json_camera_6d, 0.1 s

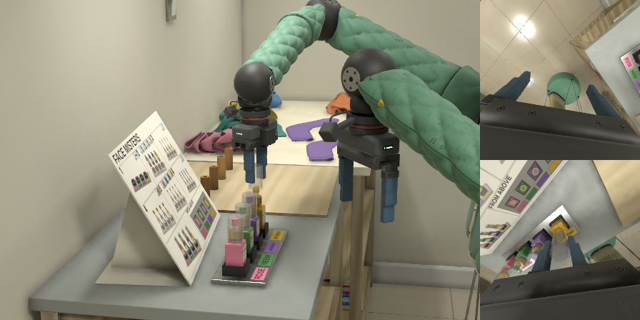R 35 34 1781, 2 96 26, 60 -22 77, 32. L 204 71 1297, 1 97 26, -41 -23 88, 110. Camera 642, -1 -97 -26
{"right": {"position": [0.035, 0.034, 1.781], "rotation": [-0.801, -0.142, 0.582, 0.599, -0.223, 0.769], "gripper": 0.032}, "left": {"position": [0.204, 0.071, 1.297], "rotation": [-0.912, 0.118, -0.394, -0.411, -0.230, 0.882], "gripper": 0.110}}

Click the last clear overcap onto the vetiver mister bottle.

{"right": {"position": [0.035, 0.051, 1.785], "rotation": [-0.801, -0.143, 0.581, 0.598, -0.222, 0.770], "gripper": 0.000}, "left": {"position": [0.204, 0.071, 1.297], "rotation": [-0.912, 0.118, -0.394, -0.411, -0.231, 0.882], "gripper": 0.110}}
